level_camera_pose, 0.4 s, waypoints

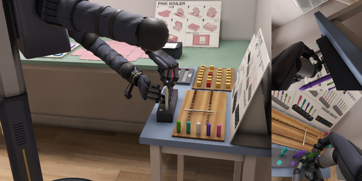R 101 485 1185, 0 100 0, 85 0 -53, 7, tips 15 35 124, 24 56 124, 6 57 125, -10 43 56, -22 42 51. L 94 549 1184, 93 26 -27, 28 0 96, 0, tips 16 -36 123, 19 -55 125, 6 -45 63, -10 -43 56, -22 -42 51. Base. Camera 615, -2 39 92, 100 5 0
R525621546500600500585500447007t500500500i500500500m500500500r500500500l500500500 L524637546593526473528500596000t500500500i500500500m500500500r500500500l500500500 B500500500

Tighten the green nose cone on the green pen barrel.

R525621546500600500585500447020t500495500i500507501m500508500r500497505l500498505 L524637546592526472529500596000t504478491i501520491
